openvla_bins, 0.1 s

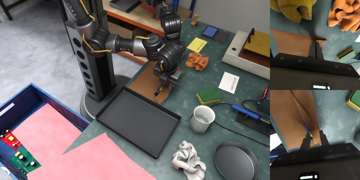R 144 -23 867, 9 49 87, 82 45 -34, 31. L 204 -143 984, 20 70 69, 80 29 -52, 2. Base. Camera 741, 0 -61 -79

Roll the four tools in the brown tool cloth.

128 128 128 128 128 128 72 128 128 128 128 128 128 7 128 128 128
